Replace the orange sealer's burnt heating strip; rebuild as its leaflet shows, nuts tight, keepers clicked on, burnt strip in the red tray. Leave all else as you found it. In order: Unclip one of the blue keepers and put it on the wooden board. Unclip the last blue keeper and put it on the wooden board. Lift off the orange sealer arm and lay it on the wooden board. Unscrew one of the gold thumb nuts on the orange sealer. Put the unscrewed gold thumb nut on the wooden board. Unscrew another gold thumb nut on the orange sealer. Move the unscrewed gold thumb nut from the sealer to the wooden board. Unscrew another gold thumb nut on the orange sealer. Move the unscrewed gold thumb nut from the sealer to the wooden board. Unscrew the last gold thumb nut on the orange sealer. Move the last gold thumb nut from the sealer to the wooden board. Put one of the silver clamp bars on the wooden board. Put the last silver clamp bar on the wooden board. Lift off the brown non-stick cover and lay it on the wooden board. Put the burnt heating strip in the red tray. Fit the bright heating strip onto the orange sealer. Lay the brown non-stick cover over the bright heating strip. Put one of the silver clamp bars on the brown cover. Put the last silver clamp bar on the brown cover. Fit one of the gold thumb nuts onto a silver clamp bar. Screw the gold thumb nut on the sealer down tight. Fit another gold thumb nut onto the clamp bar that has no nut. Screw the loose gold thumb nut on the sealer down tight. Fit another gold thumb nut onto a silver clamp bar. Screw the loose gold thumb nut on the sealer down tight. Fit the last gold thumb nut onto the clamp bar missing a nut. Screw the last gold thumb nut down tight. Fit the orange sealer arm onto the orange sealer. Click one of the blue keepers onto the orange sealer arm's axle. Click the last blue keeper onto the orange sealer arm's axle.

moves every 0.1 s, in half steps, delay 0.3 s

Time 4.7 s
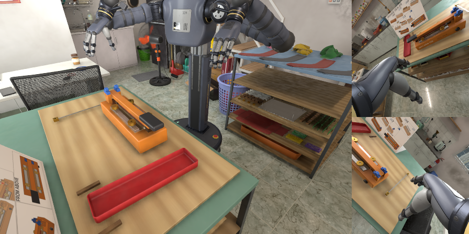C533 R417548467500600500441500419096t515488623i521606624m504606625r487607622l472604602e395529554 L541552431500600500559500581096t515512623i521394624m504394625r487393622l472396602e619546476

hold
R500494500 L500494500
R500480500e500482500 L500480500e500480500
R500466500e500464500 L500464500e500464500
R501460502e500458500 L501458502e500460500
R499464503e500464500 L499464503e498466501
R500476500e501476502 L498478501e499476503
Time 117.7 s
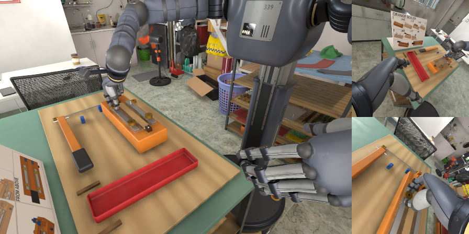C533 R439585408500600500425500566019t515529624i524563626m506563625r490540564l479539558e460511467 L538546304481557580592482535096t515512623i521394624m504394625r487393622l472396602e627549318

R500498500500396500500r500500497l500500498
R500500500500394500500r500501497l500500498e511490587
R500500500498396501500
R500498500497406499500t500513496r500501497l500501498e515486565 Le503498501
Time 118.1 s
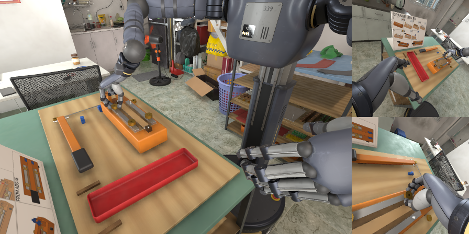C533 R439585408500600500400500491019t516529624i524563625m506562625r490540561l479539555e460508486 L538546304481557580592482535096t515512623i521394624m504394625r487393622l472396602e627549318

R500500500499416498500
R500500500499426498500
R500500500497440499500r500501499l500501499e504480507
R500500500498450501500
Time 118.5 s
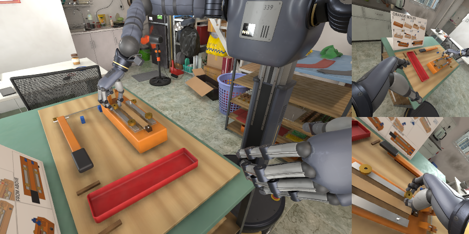C533 R440585408500600501432501426019t515529624i524563625m506562625r490541557l479540552e463505500 L538546304481557580592482535096t515512623i521394624m504394625r487393622l472396602e627548318

R498498501500452500500
R497500499500452500500r499501499l500501499e499518503
R499500498500448500500e499546507
R498498501500444500500e499554503 Le498502501
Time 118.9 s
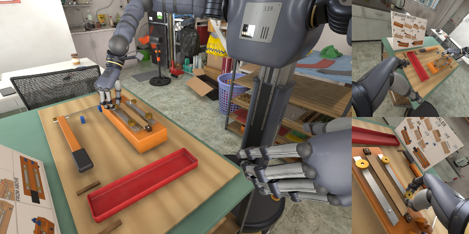C533 R439585408500600500468500405019t515529624i524563625m506562625r490542557l478541551e464501500 L538546304481557580592482535096t515512623i521394624m504394625r487393622l472396602e627549318

R498498501500442500500e501552497
R500500500498436501500e498552483
R500500500500420500500
R500500500500404500500t498513497i499493498m501496498
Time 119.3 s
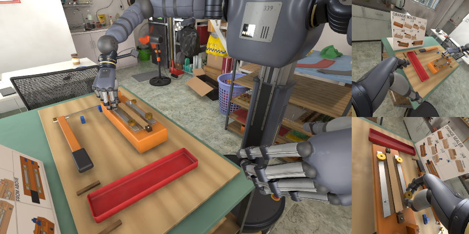C533 R439585408500600500509500400019t516529624i524563625m506562625r489543556l478542551e463512500 L538546304481557580592482535096t515512623i521394624m504394625r487393622l472396602e627549318

R500500500500396500500
R500500500500394500500
R500500500503394501500e498506383
R500500500503404501500e504492389
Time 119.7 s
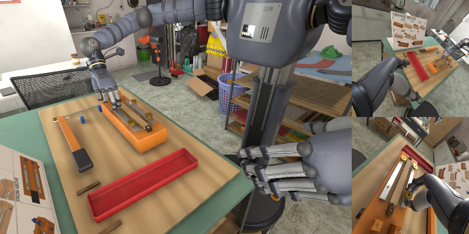C533 R439585408500600499570500429019t515529624i524563625m507563625r489543556l478542551e461520487 L538546304481557580592482535096t515512623i521394624m504394625r487393622l472396602e627549318

R500500500502442499500
R500498500503480501500
hold
hold
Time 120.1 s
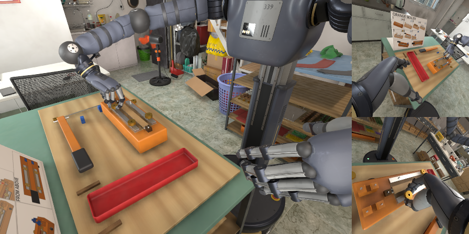C533 R439585408501600499599499485019t515529624i524563625m507563625r489543556l478542551e461520467 L538546304481557580592482535096t515512623i521394624m504394625r487393622l472396602e627548319

R500500500501504502500t500509498i499495499m500496499
R500500500500514500500t500502500i500498500m500499500
R500500500500548500500t500499500i500501500m500501500e495496550
R500500500500586500500t500498500i500502500m500502500
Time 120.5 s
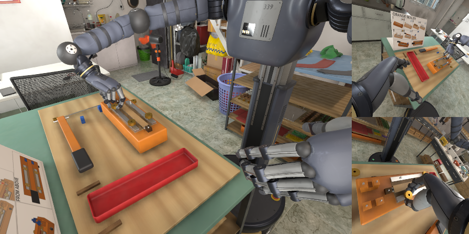C533 R439585408500600500599500486019t514529624i524563626m507563625r489543556l478542551e461520466 L538546304481557580592482535096t515512623i521394624m504394625r487393622l472396602e627548319

R499500503500604500500t501497500i500504500m500504500
R500500504500606500500e507484610
R501498502500604500500i500502500
R500498500497602499500i500502500m500502500r500500503l501498504e514470581
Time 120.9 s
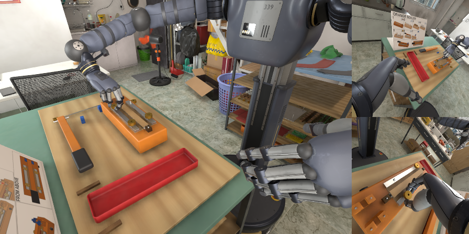C533 R439585407500600500576500435024t514526625i524566626m507566626r489543556l478542551e461519483 L538546304481557580592482535096t515512623i521394624m504394625r487393622l472396602e627548319

R500500500498586501500r500499504l500499503
R501500502498568501500m499501500r500498507l501498506
R501500502500558500500r500499504l500499503
R501500502500556500500r500501503l500500503
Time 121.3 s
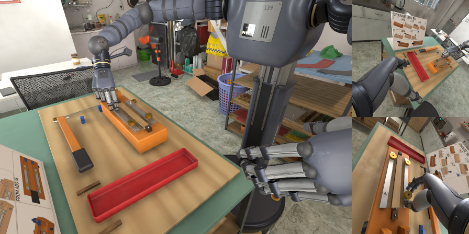C533 R439585408500600501513501401029t515525625i524569626m507569626r490542558l478541553e463513500 L538546304481557580592482535096t515512623i521394624m504394625r487393622l472396602e627548318

R502500499500556500500r500500502l500500502e499474503
R503500496500554500500
R501498497500552500500r500500502e498492496
R500500500500556500500r500500502l501500501
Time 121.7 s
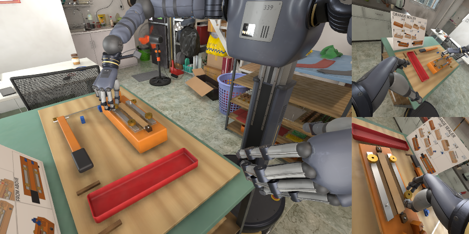C533 R439585408500600501470501405029t515525625i524569626m506569626r490542563l478540558e464508503 L538546304481557580592482535096t515512623i521394624m504394625r487393622l472396602e627548318

R498500501500568500500
R500500500500578500500r500499501
R499498498498588501500e487510450
R499500498500600500500
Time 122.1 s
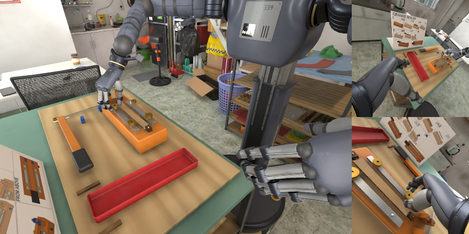C533 R440585408501600500431501427029t515525625i524569626m506569626r490541566l479539559e464509501 L538546304481557580592482535096t515512623i521394624m504394625r487393622l472396602e627548318

R499500498503606501500
R500500500503606501500e489516408
R500500500502606499500
R500502500502608499500e502524410
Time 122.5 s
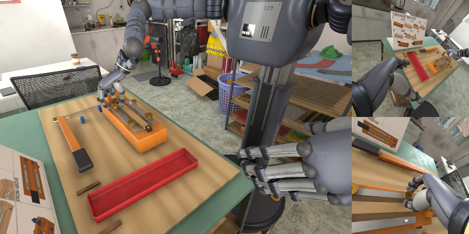C533 R439585408500600499400500492029t515525625i524569626m506569626r490540566l479539559e461512488 L538546304481557580592482535096t515512623i521394624m504394625r487393622l472396602e627549318

R503502501502608499500
R503502501503606496500e510520422
R503502501503588496500e510504438
R502498499502560499500e507488458
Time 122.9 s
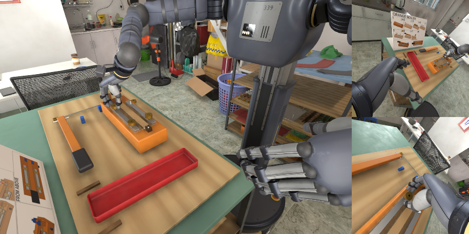C533 R439584407499600499426500567029t515524625i524569626m506569626r490540566l479539559e461517469 L538546304481557580592482535096t515512623i521394624m504394625r487393622l472396602e627548318

R502498499500532500500
R501498502
hold
hold
